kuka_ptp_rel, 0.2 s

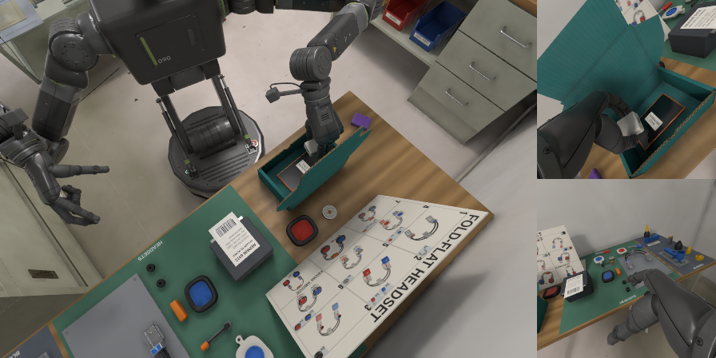R joints 24 46 26 137 67 -96 70, 420 -292 988, 30 64 -71, 91 -42 0, 96, tips 15 -12 123, 24 105 124, 6 106 125, -10 40 66, -22 39 60. L joints 98 62 -82 123 61 -79 63, 492 234 901, 0 0 -100, -100 0 0, 35, tips 15 -19 124, 24 -69 125, 6 -69 126, -10 -42 56, -22 -42 51. Torso joints 191. Base. Camera 759 -18 1581, -33 13 -94, 42 91 -2

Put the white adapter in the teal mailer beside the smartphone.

L: PTP_REL {A1 -2.03, A2 0.00, A3 -0.79, A4 0.01, A5 -2.35, A6 1.47, A7 0.74}
L: GRIP(20.4)
